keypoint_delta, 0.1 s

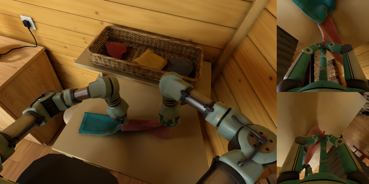R 183 642 333, 18 98 -11, -27 -6 -96, 1, tips 0 -13 146, 6 4 147, -3 4 144. L -19 695 362, 26 96 -8, 29 0 96, 1, tips 0 15 145, 3 -1 147, -6 -2 147. Base. Camera 874, 6 79 61, 100 -7 0

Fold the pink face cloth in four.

R501498503511502541488497458t500532477i462477457m532479465 L501499502515499547486500453t500468477i460522454m541521455 B500500500
